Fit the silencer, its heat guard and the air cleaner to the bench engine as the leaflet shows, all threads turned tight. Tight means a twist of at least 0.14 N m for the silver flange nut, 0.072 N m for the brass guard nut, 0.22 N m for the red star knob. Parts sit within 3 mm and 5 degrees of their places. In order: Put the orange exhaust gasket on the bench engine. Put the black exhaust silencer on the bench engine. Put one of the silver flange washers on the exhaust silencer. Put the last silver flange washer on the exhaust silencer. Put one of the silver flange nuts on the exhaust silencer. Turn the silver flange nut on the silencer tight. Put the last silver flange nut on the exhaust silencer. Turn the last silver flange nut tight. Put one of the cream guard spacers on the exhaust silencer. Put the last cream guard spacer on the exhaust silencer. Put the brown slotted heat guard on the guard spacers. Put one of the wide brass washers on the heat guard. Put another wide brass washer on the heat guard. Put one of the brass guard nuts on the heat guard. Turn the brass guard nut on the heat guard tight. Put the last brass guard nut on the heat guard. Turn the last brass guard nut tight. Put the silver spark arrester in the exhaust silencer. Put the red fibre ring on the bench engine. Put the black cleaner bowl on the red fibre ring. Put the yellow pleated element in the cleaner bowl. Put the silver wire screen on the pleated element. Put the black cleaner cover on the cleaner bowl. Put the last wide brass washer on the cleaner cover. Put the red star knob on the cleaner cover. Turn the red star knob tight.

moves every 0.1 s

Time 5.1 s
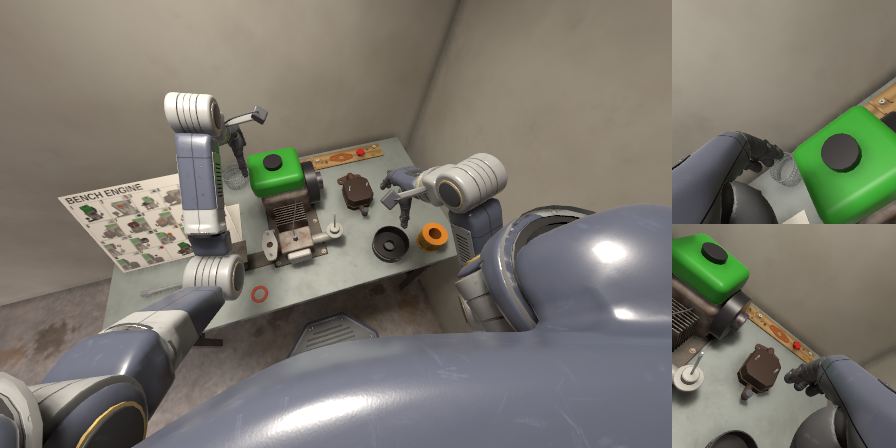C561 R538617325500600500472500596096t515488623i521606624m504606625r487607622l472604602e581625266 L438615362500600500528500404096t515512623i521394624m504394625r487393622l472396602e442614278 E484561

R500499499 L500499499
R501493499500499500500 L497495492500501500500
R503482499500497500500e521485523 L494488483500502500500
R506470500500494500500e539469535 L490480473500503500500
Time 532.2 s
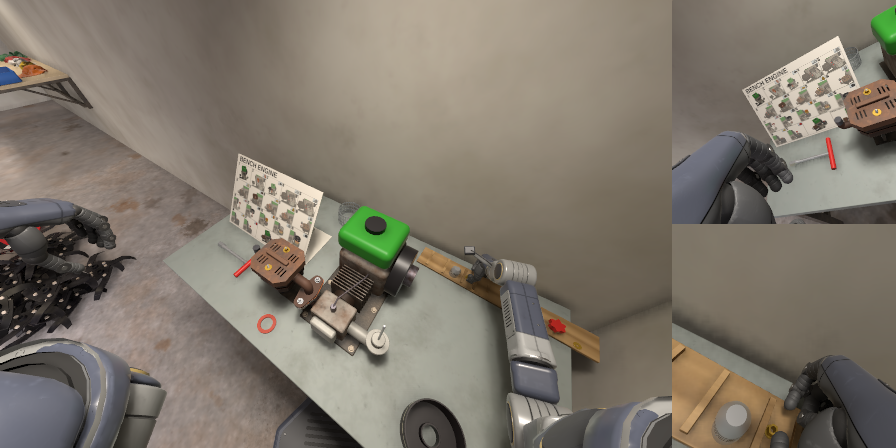C547 R619676349486599510563501578012t517528606i518566608m506543574r490540566l478539559e588630248 L399580303501600500475500403035t515478624i521428626m504428625r487427621l472426610e383593239 E505547

hold
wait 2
R500499499
R500502499
R499508498501498500500
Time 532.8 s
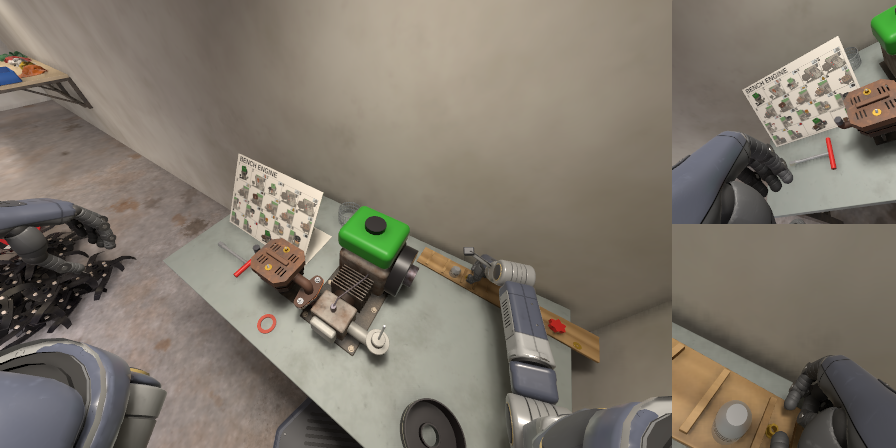C547 R620676349487599510563500578012t517528606i518566608m506543574r490540566l478539559e588630248 L399580303501600500475500403035t515478624i521428626m504428625r487427621l472426610e383593239 E505547

R499511497501497501500
R500511498
R500510499500499500500
R500508499
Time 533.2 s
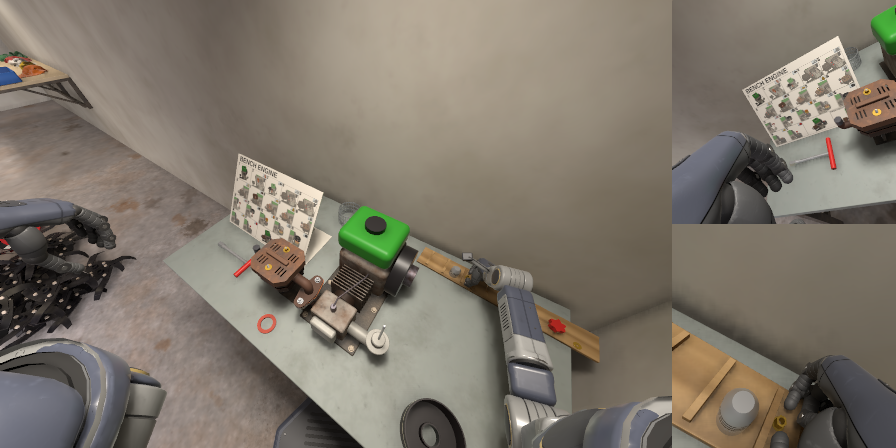C547 R619681349486598511560500580012t517528606i518566608m506543574r490540566l478539559e587630247 L399580303501600500475500403035t515478624i521428626m504428625r487427621l472426610e383593239 E505547

R500506499
hold
hold
Rt500503500i500497500
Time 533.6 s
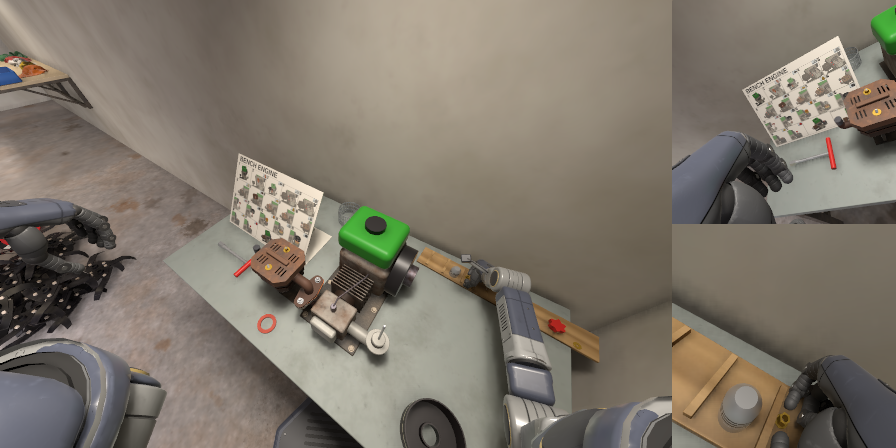C547 R619682349486598511560500580012t517528606i518566608m506543574r490540566l478539559e587630248 L399580303501600500475500403035t515478624i521428626m504428625r487427621l472426610e383593240 E505547

Rt500505500i500495500
hold
Ri500495500
Ri501495500
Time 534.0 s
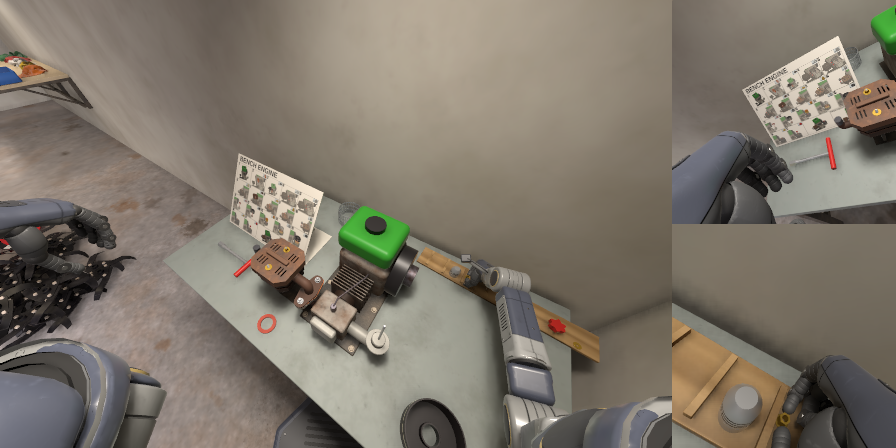C547 R619682349486598511560500580005t517532606i518561608m506543574r490540566l478539559e587630248 L400580303501600500475500403035t515478624i521428626m504428625r487427621l472426610e383593240 E505547

Rt500501500i501495500
Rt500502500
Rt500503500
Rt500501499i500498499
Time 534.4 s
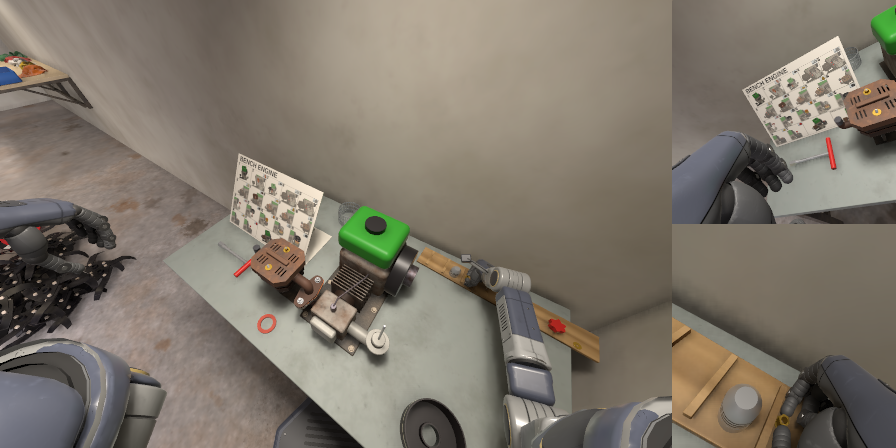C547 R619682349486598511560500580002t517534606i519558608m506543574r490540566l478539559e587630248 L400580303501600500475500403035t515478624i521428626m504428625r487427621l472426610e383593240 E505547

Rt500502499i500496498m500500497r500501498l501500498
Rt500502498r500500497
Rt501504499i501495498m500500497l501500497
Rm500500497r500500497
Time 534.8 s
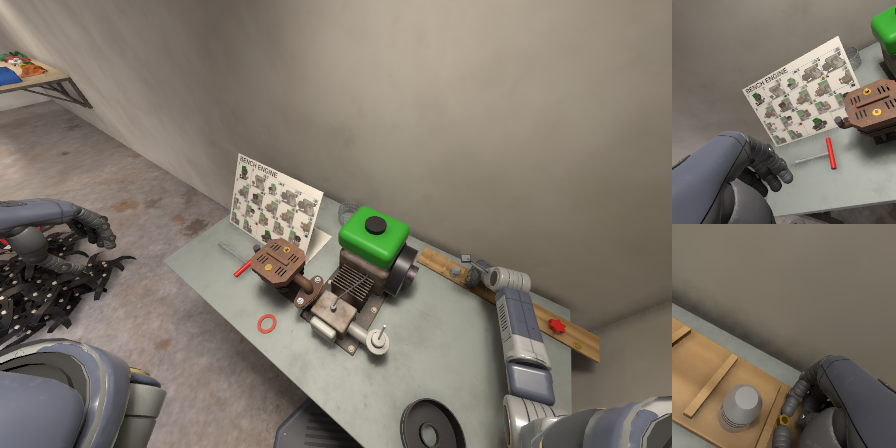C547 R619682349486598511560500580002t518534606i518557608m506543571r490540563l479539557e587630248 L400580303501600500475500403035t515478624i521428626m504428625r487427621l472426610e383593239 E505547

Rm500500497r500500497l500500498
Rm500500497l500500498
R500500499m500500497r500500497l500500498
R500493499e504498499
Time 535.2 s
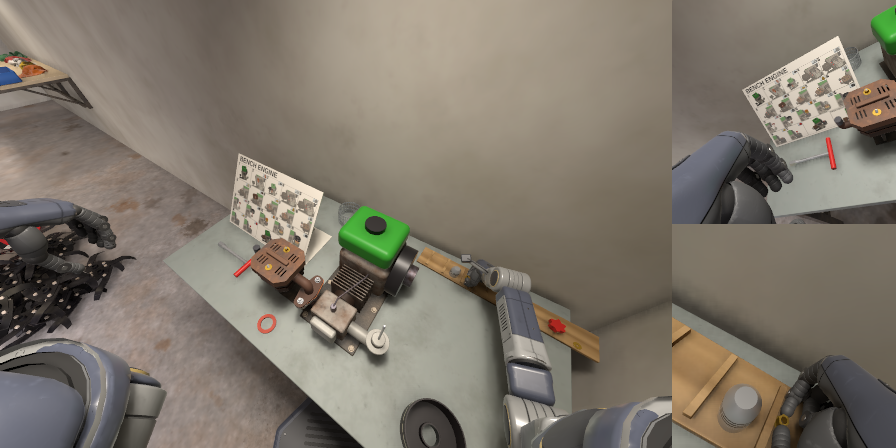C547 R619682349486598510560500580002t518533607i519557608m507543567r490540560l479539554e587630248 L399580303501600500475500403035t515478624i521428626m504428625r487427621l472426610e383593239 E505547

R500483499500499500500t500503499i501496498m500501498r500501498l500501498
R498470499500497500500t499502498i500497498l500501499
R494461499500495500500m500501500r500502500l500501500
R487455499500492500500t500502499m500500502r500501501
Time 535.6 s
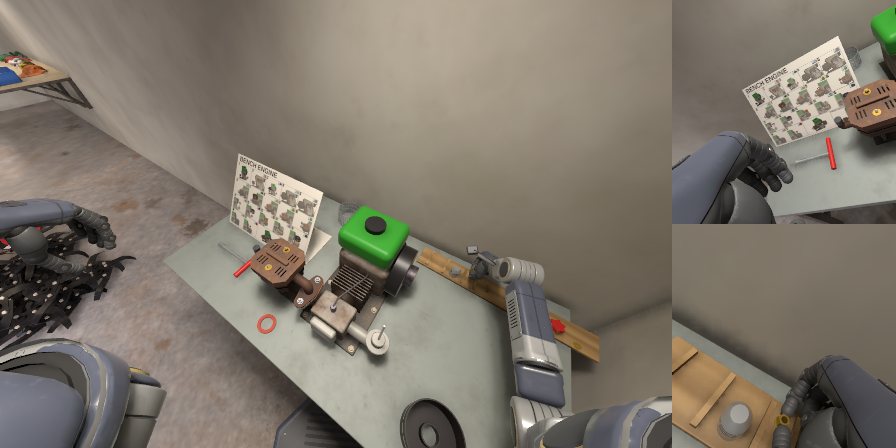C547 R617668349486598510555500583002t517534606i518558608m507544566r490541559l478541553e589629247 L399580303501600500475500403035t515478624i521428626m504428625r487427621l472426610e383593239 E505547

R481453498500491500500l500500501
R474455496500490501500e509496501
R468459496500489501500t500502499i501496498e509495502
R463463496500488500500t500503499i501495498e507496504
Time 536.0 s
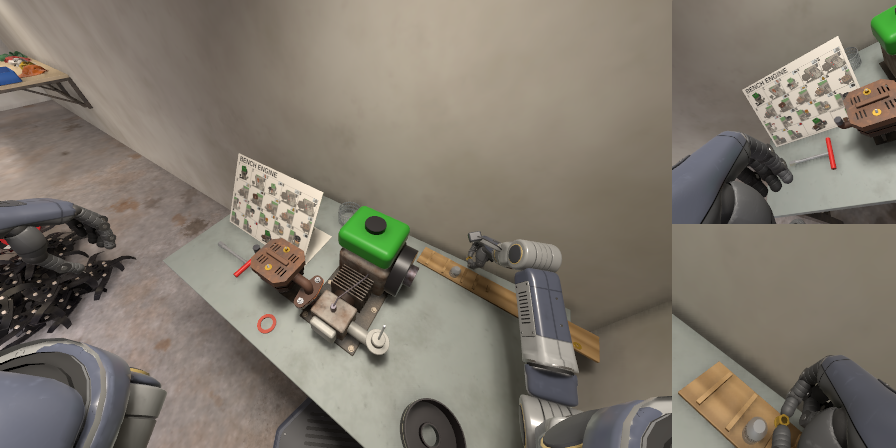C547 R604649348484598508541500591002t518534606i518557608m507544567r490542560l478540554e592628247 L399580303501600500475500403035t515478624i521428626m504428625r487427621l472426610e383593239 E505547

R458467496500487500500t500504498m500500499r500500499l501500499e505496506
R456470495500487501500i501494497m500500498
R455472495500487501500r499501498
R453476495499486500500m500500498l500501499
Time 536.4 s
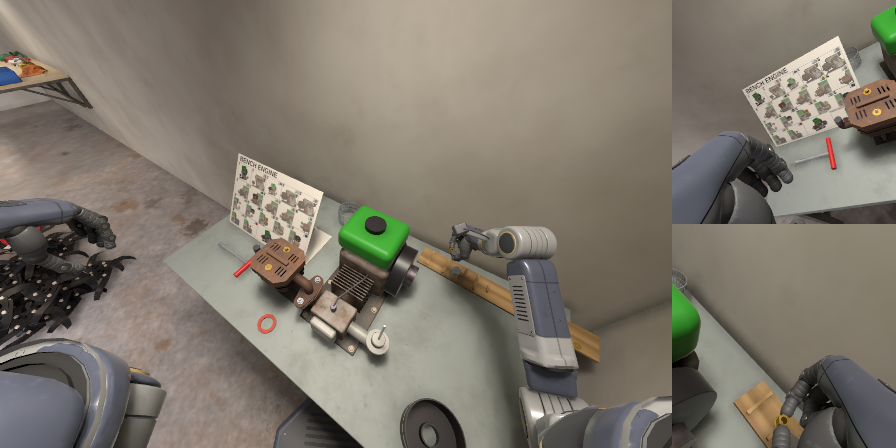C547 R587637346483598505525499597002t518534607i518557609m507544566r490542559l479540553e594626250 L399580303501600500475500403035t515478624i521428626m504428625r487427621l472426610e383593239 E505547

R452479495499486500500
R451481495500486501500e504493515
R450482495500485501500e504492517
R450484494500485500500i501495497e502492520
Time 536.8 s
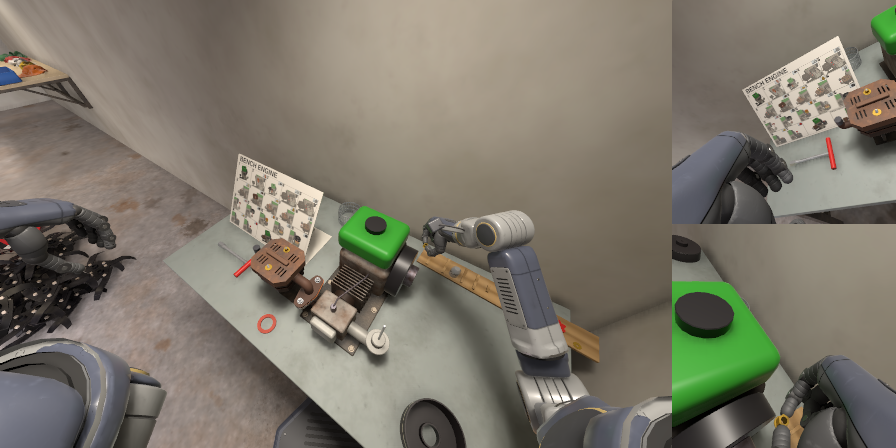C547 R562628343483599500500500600002t518534607i518557609m507544565r490542558l478541552e595623257 L399580303501600500475500403035t515478624i521428626m504428625r487427621l472426610e383593239 E505547

R450486494500485500500t500503498m500500501e499492522
R449487495500485501500t500502499i501496498r500500501l501499501e497491524
R449488495500485501500m500500502r500499502e495491525
R449490494500485501500m500500502l501499502e493490526
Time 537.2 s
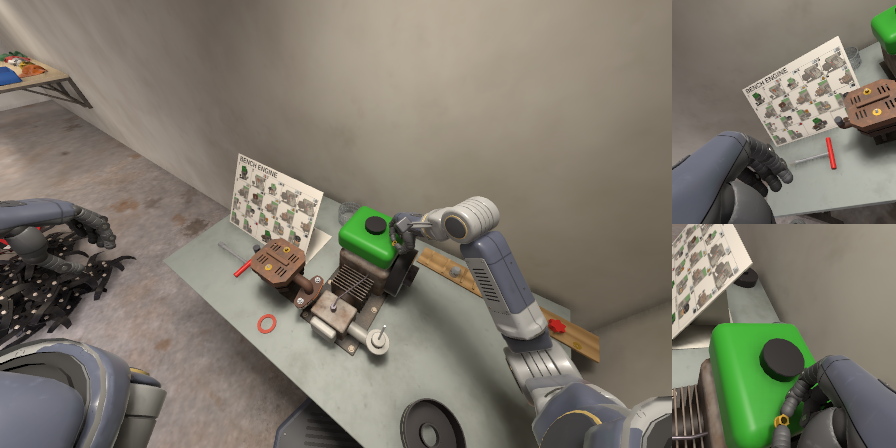C547 R539622341483598496477500597002t518534607i519557609m507544566r490542559l479541553e594619268 L400580303501600500475500403035t515478624i521428626m504428625r487427621l472426610e383593239 E505547

R448491494500485501500e491490527
R448492494500486500500e487489528
R448493494501486500500e484489528
R448495494501486501500e482489526
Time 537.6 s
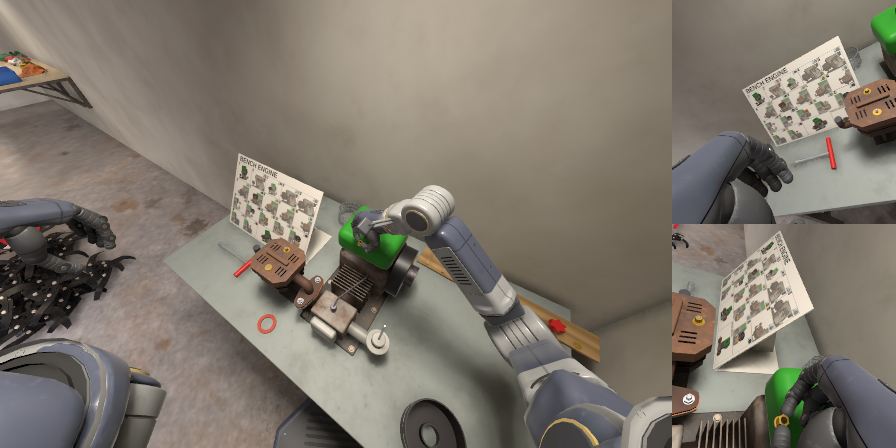C547 R516619339485599492456500590002t518534607i519557609m507544567r490541560l479540554e589614280 L400580303501600500475500403035t515478624i521428626m504428625r487427621l472426610e383593239 E505547

R448496494500486501500
R448497494500487501500
R448498494500487501500
R448500494500488501500
